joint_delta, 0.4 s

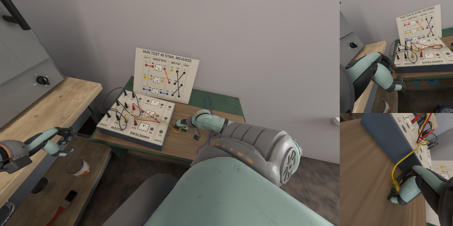R joints -33 51 8 130 55 -55 9, 270 -395 17, -1 -17 -99, 93 36 -7, 9, tips 15 24 90, 15 55 92, 6 36 62. L joints 49 39 -32 125 87 -91 75, 416 19 225, -25 -40 -88, -85 53 0, 11, tips 14 -22 90, 14 -57 92, 6 -36 62. Torso joints 216. Base. Head -46 46. Camera 127 -59 607, 36 -50 -79, -71 -69 11

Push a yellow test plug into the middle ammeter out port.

R500504503502504498503498t500502500i500497500m500500500 L500500500500500500500499t500500500i500500500m500500500 E500500
